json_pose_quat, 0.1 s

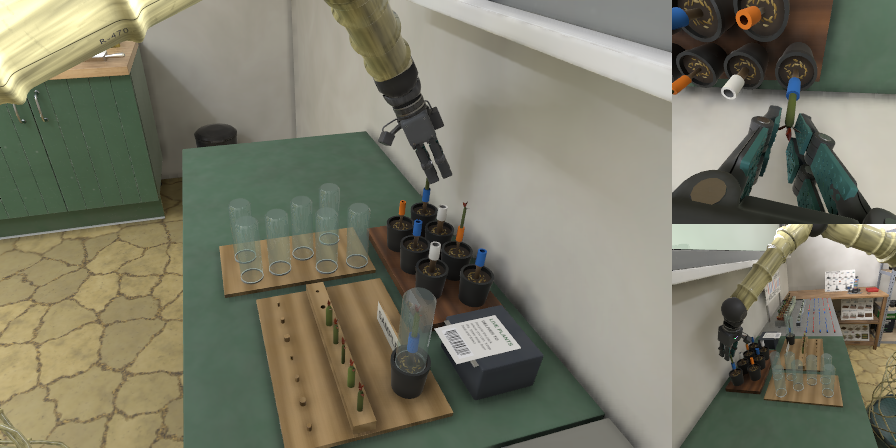R 993 -374 184, 28 -37 -88, 81 59 1, 19. Base. Camera 133 -760 644, 66 51 -55, 62 -79 1
{"arm": {"position": [0.993, -0.374, 0.184], "rotation": [0.216, 0.441, 0.865, -0.107], "gripper": 0.019}, "base": [0.000, 0.000, 0.000]}

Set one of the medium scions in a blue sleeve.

{"arm": {"position": [0.993, -0.374, 0.183], "rotation": [0.216, 0.441, 0.865, -0.106], "gripper": 0.030}}
